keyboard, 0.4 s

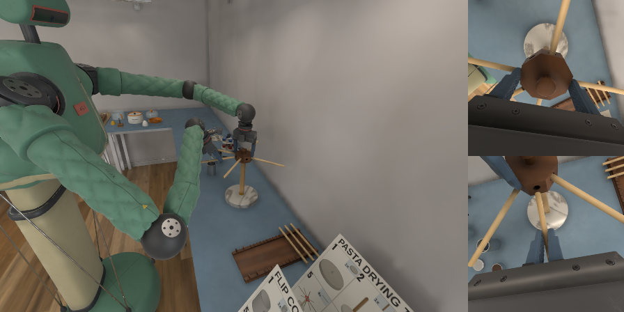R -58 509 912, 51 84 17, 33 -1 -94, 9. L 65 495 955, 0 100 0, 90 0 -43, 83. Base. Camera 789, 1 48 88, 100 -3 0

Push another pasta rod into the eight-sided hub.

R> d10 w4 x9 L> x10
